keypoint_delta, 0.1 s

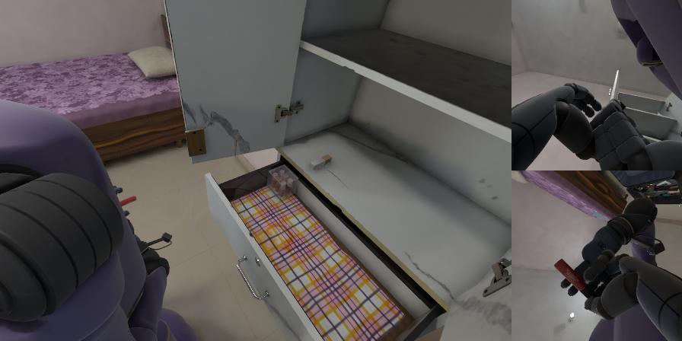R -361 542 402, -24 -88 41, -90 35 24, 10, tips 17 25 106, 26 50 107, 7 50 107. L -355 548 434, 91 -40 -9, 31 82 -48, 50, tips 17 -7 105, 26 -73 107, 7 -73 107. Camera 639, 3 68 73, 100 -5 0

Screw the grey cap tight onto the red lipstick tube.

R500499504491502499509495494t504523492i500486493m500493497 L484508499501502497498495503t502501500i500499500m500500500
